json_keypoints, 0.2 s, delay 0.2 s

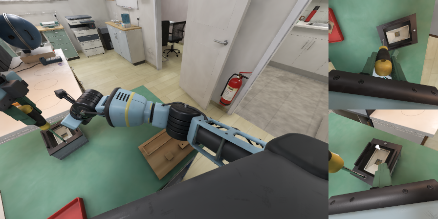R 559 275 118, 32 71 -63, 91 -41 -1, 0. L 502 300 236, 0 1 -100, 100 0 0, 33. Base. Head -18 47. Camera 166 -25 499, 65 -21 -73, -31 -95 0
{"right": {"points": [520.7, 189.4, 193.8, 549.7, 278.8, 118.5, 567.9, 270.6, 118.4]}, "left": {"points": [502.5, 299.4, 355.9, 528.6, 300.1, 235.8, 475.6, 299.9, 236.0]}, "base": [0.0, 0.0, 0.000], "head": [-0.312, 0.816]}

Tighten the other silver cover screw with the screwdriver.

{"right": {"points": [521.5, 189.8, 193.6, 550.2, 279.3, 118.3, 568.9, 270.8, 118.1]}, "left": {"points": [501.4, 301.4, 351.9, 505.8, 293.3, 231.8, 494.3, 310.0, 231.9]}, "base": [0.1, 0.0, 0.000], "head": [-0.309, 0.817]}
